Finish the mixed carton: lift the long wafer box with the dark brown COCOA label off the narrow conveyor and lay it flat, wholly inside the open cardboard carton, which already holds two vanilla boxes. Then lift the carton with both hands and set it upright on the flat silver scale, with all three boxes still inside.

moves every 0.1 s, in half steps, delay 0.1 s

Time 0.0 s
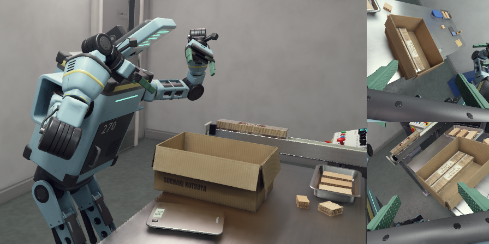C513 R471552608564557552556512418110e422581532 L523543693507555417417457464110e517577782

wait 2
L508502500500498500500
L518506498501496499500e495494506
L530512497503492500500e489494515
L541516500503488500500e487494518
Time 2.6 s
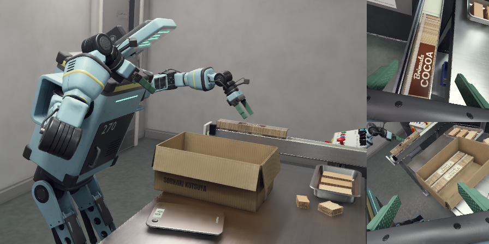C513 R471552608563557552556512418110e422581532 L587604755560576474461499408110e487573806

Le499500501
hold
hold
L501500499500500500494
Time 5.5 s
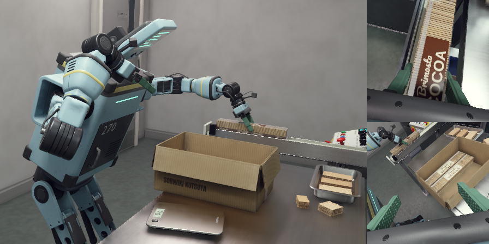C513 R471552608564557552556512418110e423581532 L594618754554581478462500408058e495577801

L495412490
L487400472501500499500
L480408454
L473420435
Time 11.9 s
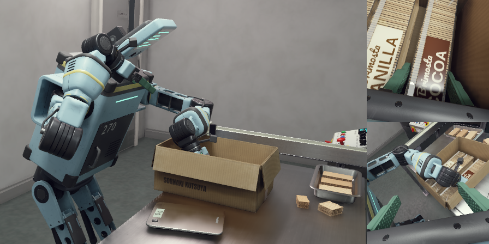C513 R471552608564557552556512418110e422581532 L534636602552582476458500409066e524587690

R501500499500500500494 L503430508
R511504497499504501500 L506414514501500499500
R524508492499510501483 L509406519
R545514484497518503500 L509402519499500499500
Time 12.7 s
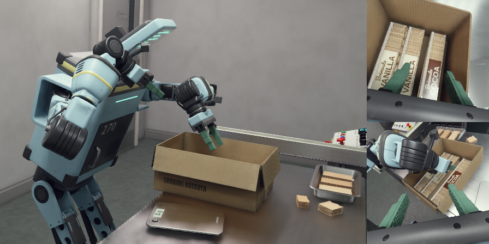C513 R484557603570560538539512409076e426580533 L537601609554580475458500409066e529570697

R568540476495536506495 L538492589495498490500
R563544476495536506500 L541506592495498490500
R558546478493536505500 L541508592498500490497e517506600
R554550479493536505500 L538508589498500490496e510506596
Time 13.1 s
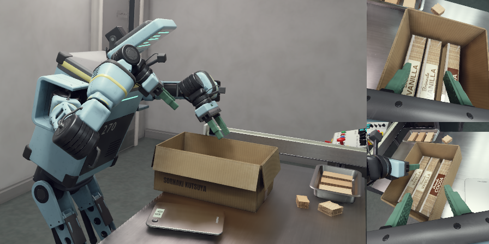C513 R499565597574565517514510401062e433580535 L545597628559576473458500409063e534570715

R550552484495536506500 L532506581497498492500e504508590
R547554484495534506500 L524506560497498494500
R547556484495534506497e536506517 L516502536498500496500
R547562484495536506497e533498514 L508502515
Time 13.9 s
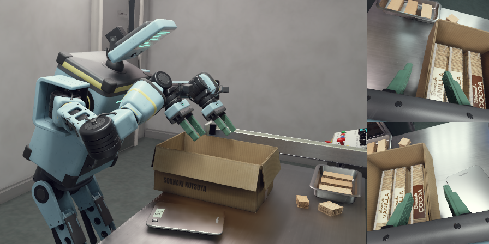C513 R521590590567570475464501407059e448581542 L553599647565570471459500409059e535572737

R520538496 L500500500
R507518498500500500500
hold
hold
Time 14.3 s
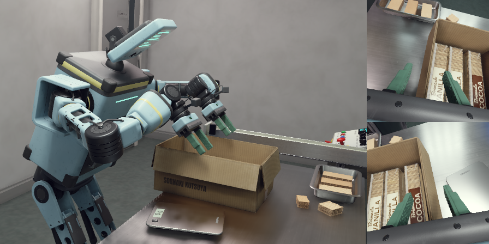C513 R526599588565571471459500409059e449585544 L553599647565571471459500409059e535572737

hold
R507510495500500500495 L507514495500500500495
R514524494 L512528492
R517544491500500500492 L517548491500500500492
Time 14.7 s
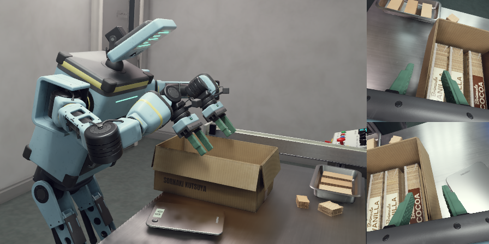C513 R527600588565571471459500409054e449586544 L554601646565571471459500409054e535572737

R515554492 L517558491
R510548495501500499492 L510554495500500500492
R503532500 L504538498
R497516500 L500518500
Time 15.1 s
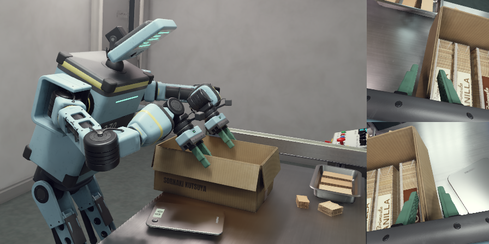C513 R530610586565570471459501409038e448591544 L557612645565571471459501409038e535579736

R499506501
hold
R500504500499500499492 L500502500500500500492
R500504500499500499500 L500502500
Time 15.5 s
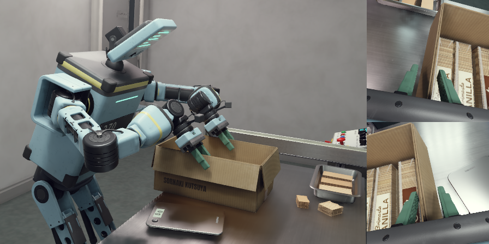C513 R530611586564571471459501409031e447592544 L556613645565571471459500409031e535580736

R500504500499500499492 L500502500500500500492
hold
R500502500499500499492 L500500500501500499492
hold
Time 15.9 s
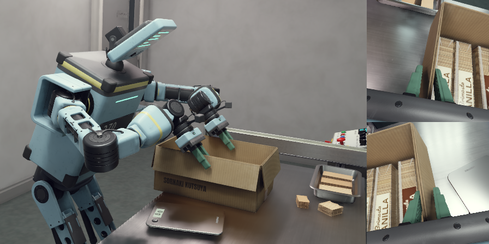C513 R530611586564571471458501409016e447592544 L556613645564571471459500409015e535580736

R500502500499500499493 L501500501499500499494
hold
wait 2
R500494500 L501492501499500499495
R500482500 L501480501
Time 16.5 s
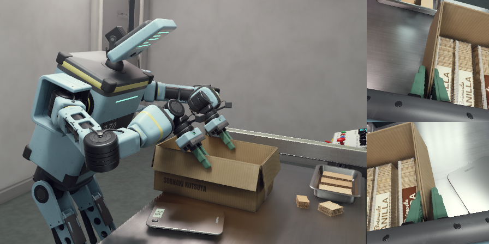C513 R530611586564571471459500409015e448592544 L556613644564571471458501409012e535580736

R501456499 L501454501e501472499
R498434496e507464498 L499434499e501460496
R492426485500504497500e500458494 L497424486499502499500e501458484
R486426471500506497500e490460488 L497424468499506499500
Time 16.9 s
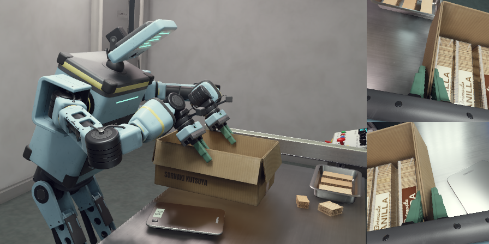C513 R530604586564571471459500409015e449588544 L556606644564571472458501409012e535575735

R473448446500512497500 L496446436497510500500
R463470425500518497500 L495468411497516500500
R456488414500520497500 L492486396499518501500
R455498410500520500500 L491496391499518501500
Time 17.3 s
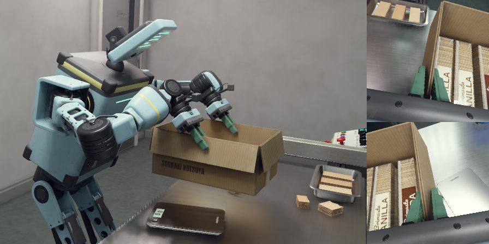C513 R525593576562571466452500412015e444582540 L556594632563571467452502413012e535569725

R455502413500520500500 L489502393497518503500
R455502416500520500500 L489502393496520502500e481498420
R455502416499520499500 L489500393497520500500e477496422
R457502417500520500500 L489498393497520500500e471498419
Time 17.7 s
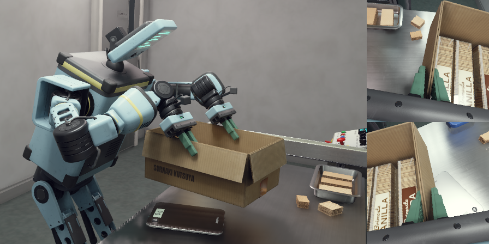C513 R516593558557571458440500420015e429582534 L554595608557571459440502420012e532569707

R457504420500520500500 L489502393499518501500e464502415
R458500421500520500500 L490500396497518503500e460500420
R460506425500520500500 L488506400497518503500
R463512431500518500500 L489510406497516500500
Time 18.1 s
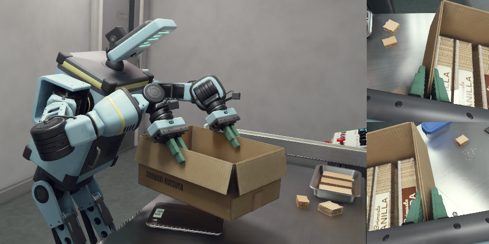C513 R507594540551571450430500429015e416581531 L552596585551571451429502429012e524569688

R472526445499514499500 L491524427497512500500
R480542463500510500500 L493540451499508501500
R489546482e476502500 L497544476
R495538493 L498538493
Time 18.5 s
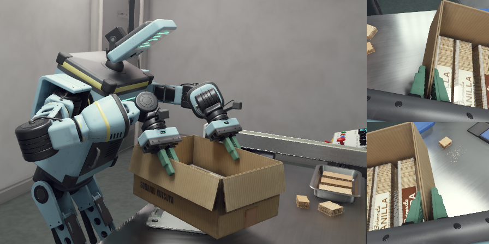C513 R501600528546570446423500436015e407582530 L550602569546571447423502436012e515572675

R497528500 L500526500
R499518501 L500518503
R499508501
hold
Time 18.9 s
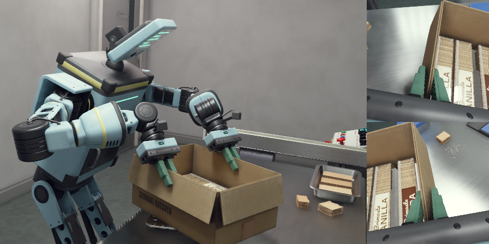C513 R500606527545571446423500436015e405583530 L550608568546571447423502436012e514575673

hold
R500500500500500500500 L499496501500500500500
hold
R499498501
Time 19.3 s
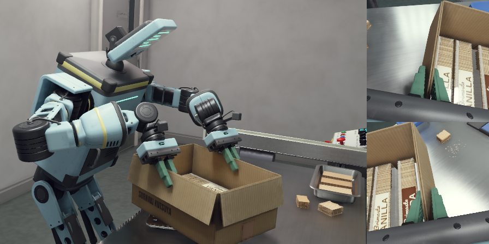C513 R500607527545572446423500436015e405583530 L550608568546572447423502436012e513575673

hold
R500500500 L499498501500500500500
R500500500
hold
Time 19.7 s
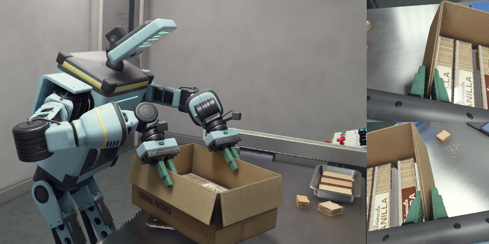C513 R500607527545572446423500436015e405583530 L550608568546571447423502436012e513575673

hold
R499498501500500500525 L499496501500500500528
L500498500
hold
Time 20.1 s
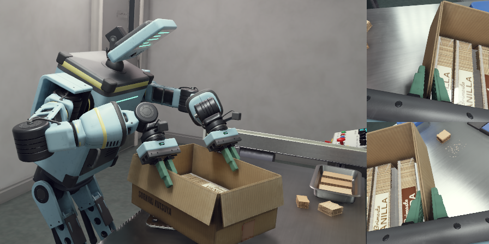C513 R500607527545572446423500436015e405583530 L550608568546572448423503436021e513574673

hold
R501502499500500500505 L500502500500500500505
R500492500499500499500 L500492500496500502500
R500476500497502497513 L501478501496500502513
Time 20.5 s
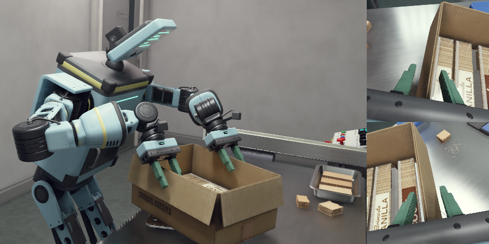C513 R500607527545572446423500436045e405583530 L550608568546572448423503436045e513575673

R496450507 L498452509
R488426516501500499509 L488428516500502500509
R473416532 L473418532
R460426550500500500503 L460426550500500500503
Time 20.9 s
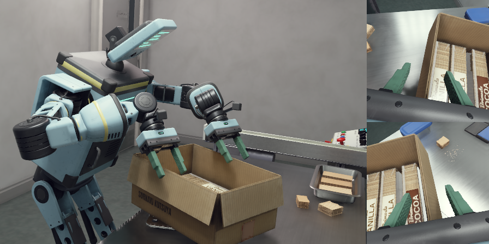C513 R499597528545571446423501436067e406580530 L549598569545571446423501436067e515570675

R463444550 L460442550
R473462535 L472462537
R487480518 L484480518500500500500
R495494506
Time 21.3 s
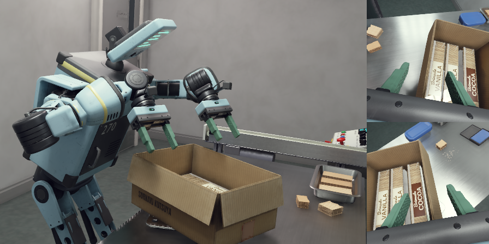C513 R491584538546570446423501436070e407577530 L541585579546571446423501436070e521564684

L500500500
hold
hold
hold
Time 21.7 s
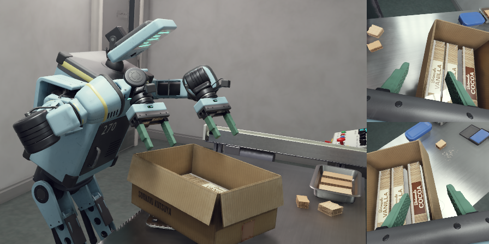C513 R491583539545571446423501436070e407576530 L541585579546571446423501436070e521563684

hold
hold
hold
hold
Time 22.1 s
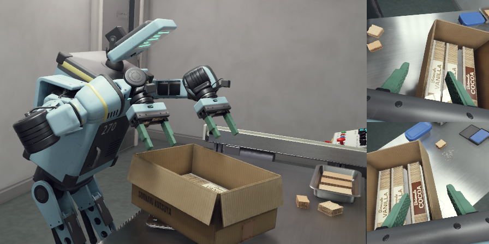C513 R491583539545571446423501436070e407576530 L540585579545571446423501436070e521563684

hold
hold
hold
hold
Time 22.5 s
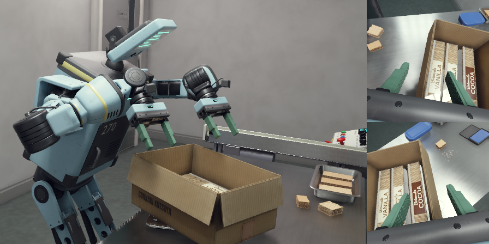C513 R491583539545571446423501436070e407576530 L540585579545571446423501436070e521563684

done
